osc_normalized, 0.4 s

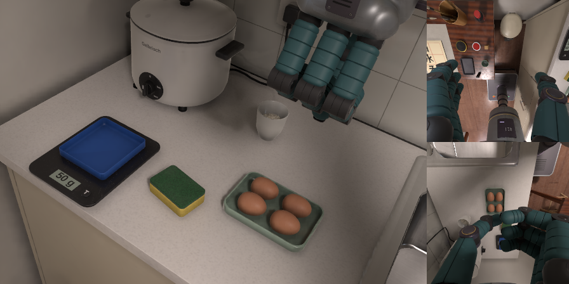R 450 -473 287, 0 0 -100, 0 100 0, 0, tips 0 -1 230, 37 18 174, 0 20 175, -37 18 174. L 765 72 252, 0 0 -100, 0 -100 0, 202, tips 0 120 232, 37 -117 234, 0 -117 234, -37 -117 234. Camera 335 47 639, 36 -66 -66, -82 -56 10

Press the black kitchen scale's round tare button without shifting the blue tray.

[0.254, 0.134, -0.040, -0.072, 0.000, -0.001, 1.00, 0.000, 0.007, 0.007, 0.000, 0.000, 0.000, 0.000, -0.006, -0.002, 0.000, 0.000, 0.000, 0.000, 0.000, 0.000, 0.000, 0.000, 0.000, -1.00, 0.000, 0.000, 0.000, 0.000, 0.000, 0.000, 0.000, 0.000, 0.000, 0.000, 0.000, 0.000]
